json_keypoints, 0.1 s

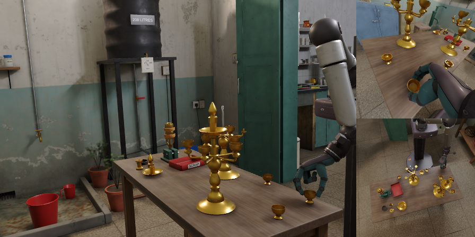R 454 225 42, 31 26 -91, 64 -77 0, 34, tips 15 22 124, 24 71 125, 6 71 125, -10 41 57, -21 41 52. Base. Camera 1190 1016 462, -34 -93 -15, -94 35 -5
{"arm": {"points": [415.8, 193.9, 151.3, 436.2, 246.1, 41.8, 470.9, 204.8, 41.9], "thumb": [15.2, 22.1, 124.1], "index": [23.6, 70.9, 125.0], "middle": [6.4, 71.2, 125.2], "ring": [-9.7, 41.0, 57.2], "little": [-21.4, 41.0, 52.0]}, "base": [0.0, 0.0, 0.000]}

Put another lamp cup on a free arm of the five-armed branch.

{"arm": {"points": [419.2, 160.6, 191.6, 445.5, 206.2, 82.0, 469.8, 175.8, 82.1], "thumb": [15.8, 32.3, 122.2], "index": [22.9, 66.0, 124.1], "middle": [6.3, 66.3, 123.6], "ring": [-10.5, 41.7, 56.7], "little": [-21.3, 41.6, 50.7]}}
